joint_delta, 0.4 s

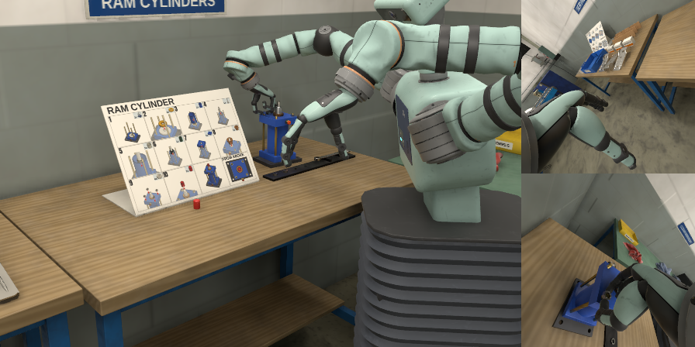R joints 113 72 -122 66 -119 136 -69, 485 -487 157, 0 -1 -100, -93 -38 0, 5, tips 14 26 90, 15 50 92, 6 37 56. L joints 74 147 -50 132 129 -69 57, 329 437 308, 0 0 -100, -94 -35 0, 81, tips 13 10 103, 18 -89 104, 3 -90 105. Torso joints 202. Base. Camera 346 1295 576, 8 -94 -33, -100 -9 1

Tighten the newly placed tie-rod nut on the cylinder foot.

R569594488737393315377508t500496500i499506500m500500502 L501501500500500500500500
